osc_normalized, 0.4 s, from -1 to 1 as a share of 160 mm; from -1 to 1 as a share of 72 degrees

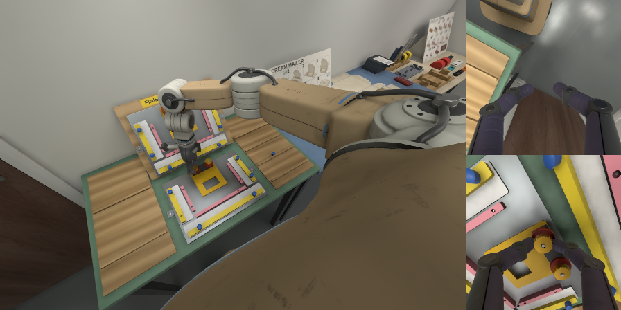R 458 -209 55, 0 0 -100, 73 -68 0, 19, tips 0 -18 146, 0 18 146. L 297 298 150, 0 0 -100, -37 93 0, 26, tips 0 21 146, 0 -21 147. Base. Head -43 52. Camera 73 -50 633, 45 -42 -79, -68 -73 0

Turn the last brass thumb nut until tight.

[0.001, 0.002, 0.001, 0.003, -0.004, 0.558, 0.55, 0.000, -0.090, 0.025, 0.000, 0.111, 0.033, 0.000, 0.000, 0.000, 0.000, 0.000, 0.000, 0.59, 0.000, 0.000, 0.000, 0.000, 0.000, 0.000, 0.000, 0.000, 0.000, 0.000, 0.000]
